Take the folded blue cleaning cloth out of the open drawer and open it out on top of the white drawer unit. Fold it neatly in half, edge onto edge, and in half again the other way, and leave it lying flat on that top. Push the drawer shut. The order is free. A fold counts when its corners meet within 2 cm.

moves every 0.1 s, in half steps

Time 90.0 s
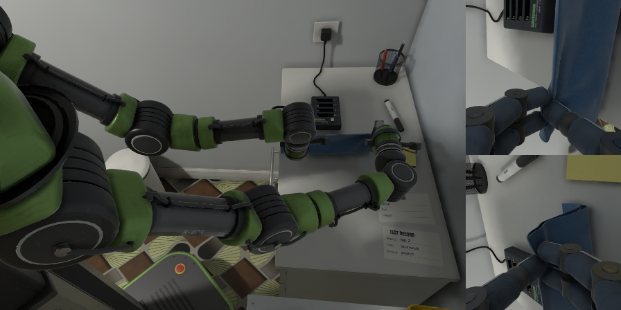C554 R582705405509568573493573432000t500493646i512504647m488505647e500652320 L526705411508565576493576436000t500507645i512496647m488496647e436651381

R492542450486498503500 L490544451488500501500
R493542452480498503500 L491544453480500501500
R490542451474498504500 L491542453474500502500
R491540453470500503500 L491542453470500503500
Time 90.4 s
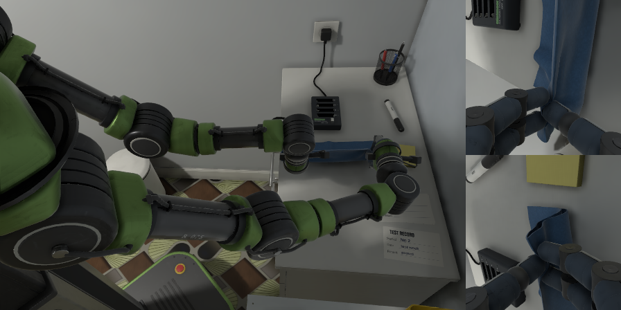C554 R581713397507575566492566426000t500493646i512504647m488505647e500653318 L525713403507571570492570429000t500507645i512496647m488496647e436651379

R491540453468500503500 L491540455468500503500
R492538457470500503500 L492538457470500503500
R494532458474500502500 L491534461474500502500
R493526463480500503500 L491528463478500501500
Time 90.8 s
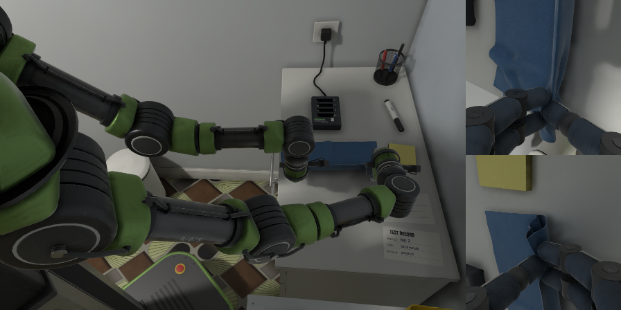C554 R580720389505585553491553416000t500493646i512504647m488505647e498654316 L525719395506582557491557419000t500507645i512496647m488496647e437651380

R494522466484500502500 L492524467482500502500
R493516469486500501500 L493518471486500501500
R494514473488500501500 L494514475490500500500
L493510481
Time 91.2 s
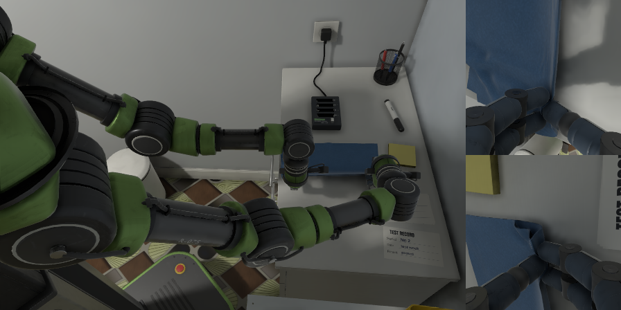C554 R580723384504589546491546412000t500493646i512504647m488505647e497655315 L524723390505587550491550414000t500507645i512496647m488496647e437650380

R496504491
hold
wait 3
Rt500510495i500493496m500492496 Lt500490495i500508496m500508496
Rt500502498i500501498m500500498 Lt500498498i500499498m500500498
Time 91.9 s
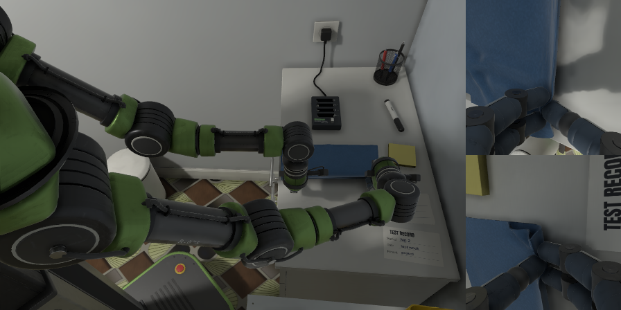C554 R580724383504590544491544411000t500493646i512504647m488505647e497655315 L524724388505587549491549413000t500507645i512496647m488496647e437651379

Rt500492499i500510499m500509499 Lt500507500i500490500m500490500
Rt500489500i500512500m500512500 Lt500511500i500487500m500487500
Rt500488501i500512501m500512500 Lt500511501i500488501m500488501
Rt500494500i500506500m500507500 Lt500506500i500494500m500494500
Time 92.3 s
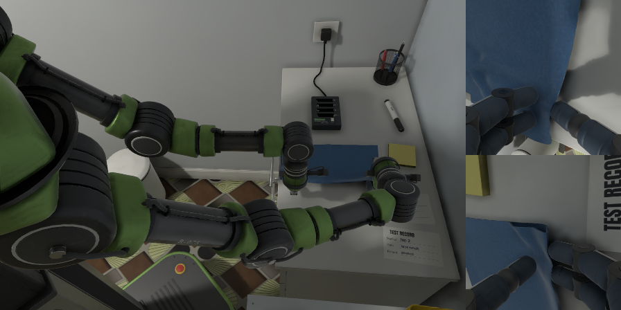C554 R580724383504590544491544411014t500484645i512515647m488515647e497655315 L524724388505587549491549413014t500516645i512485647m488485647e437651379

Rt500498500m500502500 Lt500502500
hold
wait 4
R496490493 L497490495498500500500m500499500
R494478483498500499500 L496478484
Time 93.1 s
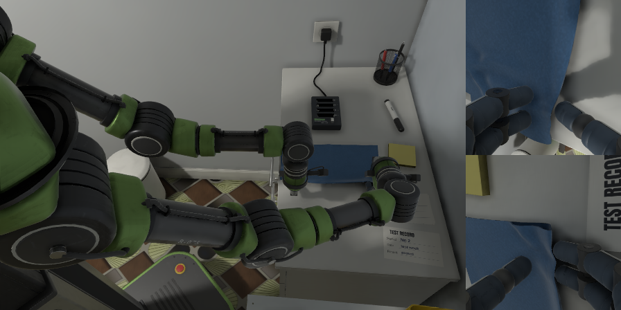C554 R580724383504590544491544411018t500482645i512517646m488517647e497656315 L524724388505587549491549413018t500518645i512483646m488483646e437651379

R493458479490502494500t500497500i500503500m500503500 L495456481491502498500t500503500i500496500m500496500
R492434483480506486500 L495432487481500496500
R488420484473504480500t500496500i500504500m500504500 L497420505470496493500t500504500i500496500m500496500
R485420481467502475500 L504428526465488490500m500498500
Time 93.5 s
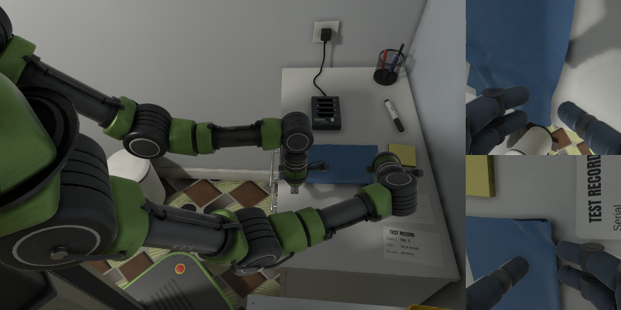C554 R579716379510593536492537408024t500479645i512520646m488520647e491660313 L524715386507591541492541409025t500521645i512480646m488480646e435653381

R480430468466496471500 L508446541466478485500
R475444457466490469500 L514466550467472483500
R473452445466484469500 L516476552469468483500
R472458441466482469500 L516482552471468482500
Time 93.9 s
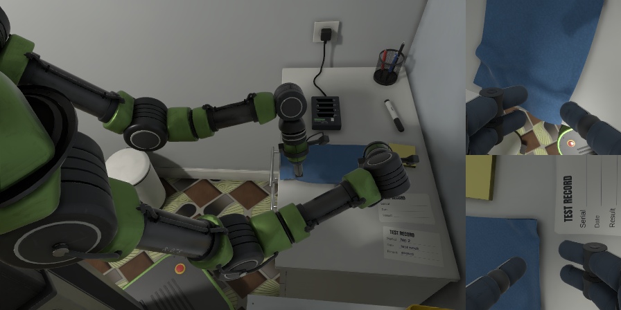C554 R576706373525595520500520402027t500477645i512521646m488521647e482665312 L526709393510596524507524403027t500523645i512479646m488479647e433654387

R469460439466480469500 L513484548474470484500
R469460439466482469500 L510488541480476486500
R470460441466480469500 L504492528486482491500
R470460441468482470500 L502494516492490494500
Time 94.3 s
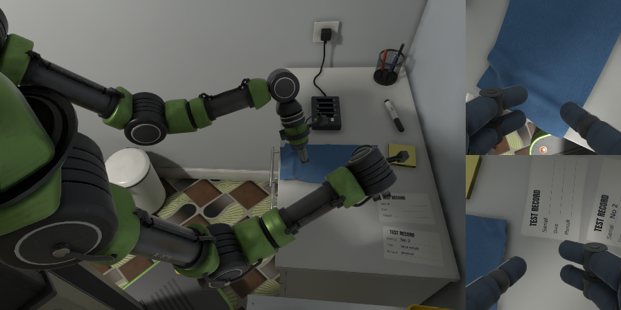C554 R572700363540591506513500401027t500477645i512521646m488521647e474669309 L529707399515598514523510403027t500523645i512479646m488479647e431655392

R469462439468480470500
R469462439466482471500
R469462439466480469500
R469462439466482469500
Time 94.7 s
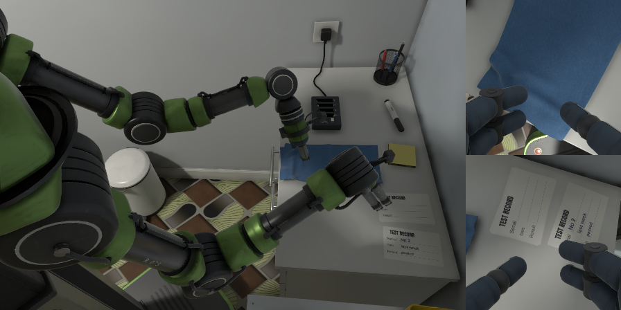C554 R568694353555584495522480405027t500477645i512521646m488521647e466672306 L529706400516598513525509403027t500523645i512479646m488479647e430655393

R469464439466482469500
R469464439466482469500
R469464439466480469500
R469464439468480470500
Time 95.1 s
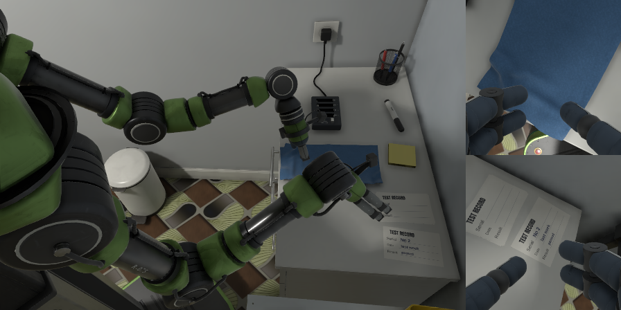C554 R564688343569571487526459413027t500477645i512521646m488521647e457674302 L529706400516598513525509403027t500523645i512479646m488479647e430655393

R473466445471484474500
R477472456476488477500
R484480469484492483500
hold
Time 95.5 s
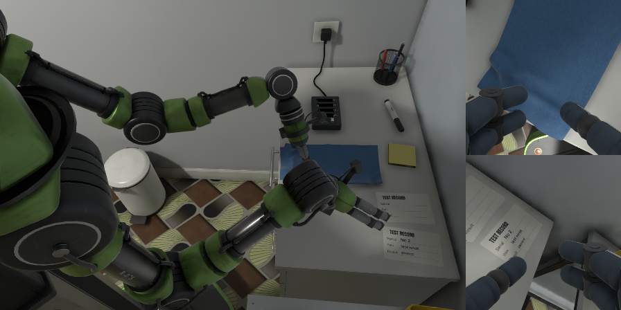C554 R561683335579559485527444422027t500477645i512521646m488521647e449675298 L529706400516598513525509403027t500523645i512479646m488479647e431655393

R494494493495498497500
hold
hold
hold
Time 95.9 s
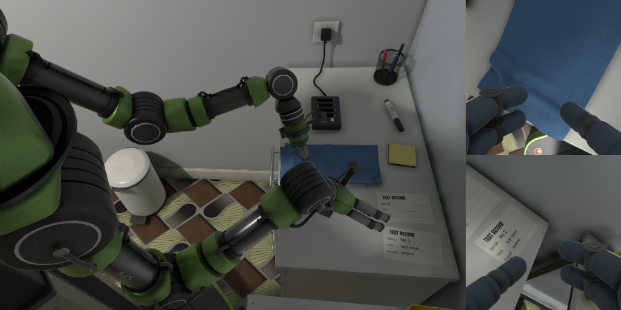C554 R561683334580558484527442423027t500477645i512521646m488521647e448675298 L529706400516598513525509403027t500523645i512479646m488479647e431655393

L497498503498492500500i500499500m500499500
L497498507496482501500t500501500i500498500m500498500
L499498513494470501500
L500496516494460501500t500502500i500498500m500498500
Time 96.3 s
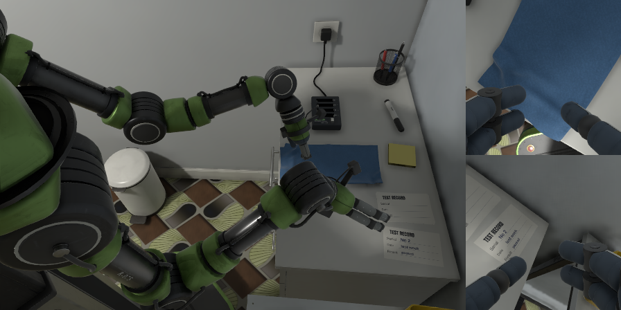C554 R561683334580558484527442423027t500477645i512521646m488521647e448675298 L529706401514598512535507406029t500524645i512477646m488477647e430655393

L501496520494456501500
L503496520494454501500t500502500i500498500m500498500
L503496520492452502500
L501496520492452502500t500502500i500498500m500498500
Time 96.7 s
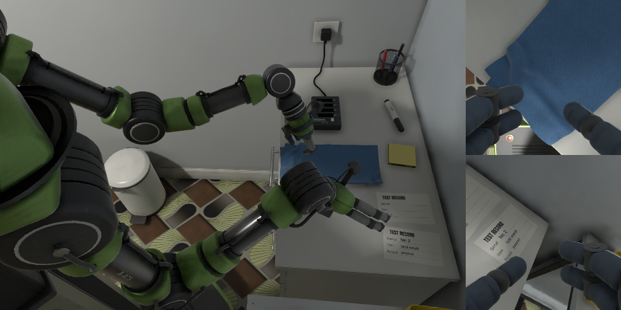C554 R561683334580558484527442423027t500477645i512521646m488521647e448675298 L530706404509599512558504418033t500526645i512475647m488475647e430656394

L501494520492452502500
L501494520494454501500t500502500i500498500m500498500
L501494520494454501500
L501496520494454501500t500502500i500498500m500498500
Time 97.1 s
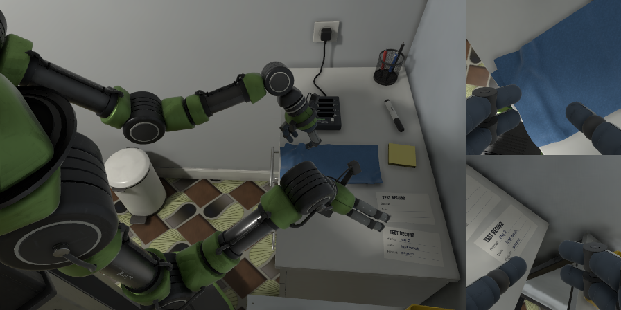C554 R561683334580558484527442423027t500477645i512521646m488521647e448675298 L530706407505599510577502436037t500528645i512473647m488473647e429656394

L501496520492452502500
L501496520492452502500t500502500i500498500m500498500
L501496520492452502500
L501496520492452502500t500502500i500498500m500498500
